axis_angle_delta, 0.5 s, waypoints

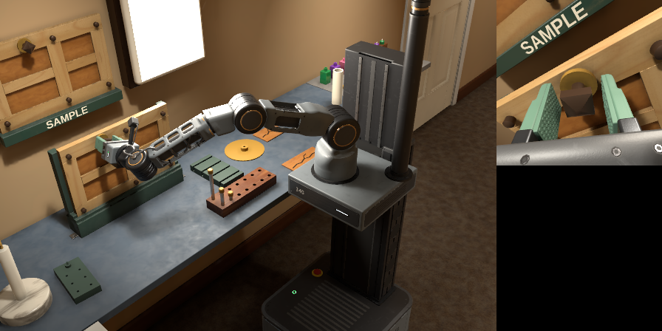R 607 -470 1117, -1 -100 0, -93 1 -35, 46. Base. Camera 1267 874 1964, -57 -61 -56, -71 70 -5

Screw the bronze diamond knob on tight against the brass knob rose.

position: 0.0 0.0 0.0; rotation: 0.00 1.00 0.00 47.4
base: 0.0 0.0 0.0
